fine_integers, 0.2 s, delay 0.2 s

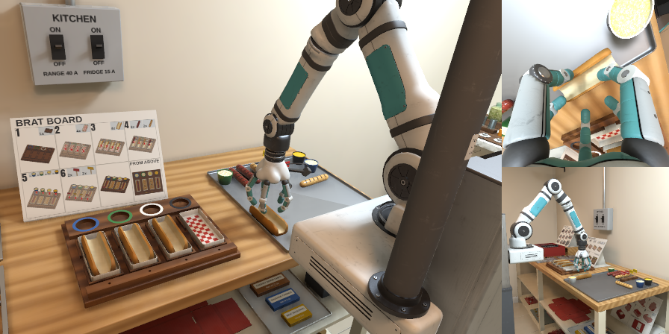R 505 8 80, 0 0 -100, -1 100 0, 70, tips 0 -43 147, 41 -13 146, 25 35 147, -25 35 146, -41 -13 147. Base. Camera -286 631 688, 74 -51 -44, -53 -84 9
50502,761,7994,134,-31404,7,7000,0,-4266,14682,4087,-1334,14646,2547,3461,14661,-2539,3515,14625,-4088,-1347,14653,0,0,0

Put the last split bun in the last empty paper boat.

50495,799,5325,129,-31402,12,7010,0,-4258,14680,4120,-1350,14653,2560,3465,14655,-2545,3525,14619,-4033,-1330,14642,1,-4,2
